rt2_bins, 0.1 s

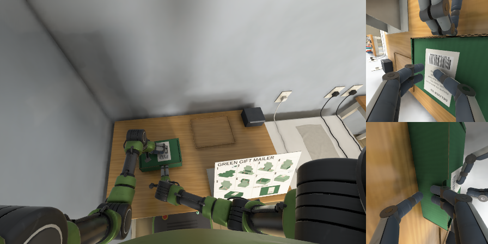R 363 68 47, 81 3 -59, 59 2 81, 14, tips 0 -16 145, 12 15 146, -12 15 147. L 457 68 107, -1 -69 -72, 2 72 -69, 19, tips 0 21 147, 12 -14 146, -12 -14 146. Base. Camera 99 -6 1023, 51 -5 -86, -10 -99 0

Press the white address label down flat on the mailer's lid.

0 128 128 128 128 128 128 225 128 128 128 128 128 128 128 128 128 124 128 128 128 128 128 201 128 127 128 128 128 128 128 128 128 128 128 128
